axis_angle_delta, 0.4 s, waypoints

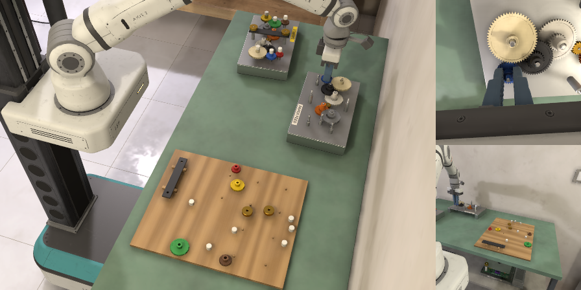R 684 323 925, 0 0 -100, 0 -100 0, 12. Base. Camera 714 -822 1893, -20 62 -76, 95 31 0

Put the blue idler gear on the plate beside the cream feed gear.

position: 0.0 0.0 -0.1; rotation: -0.47 0.88 -0.05 0.1; gripper: 2.2
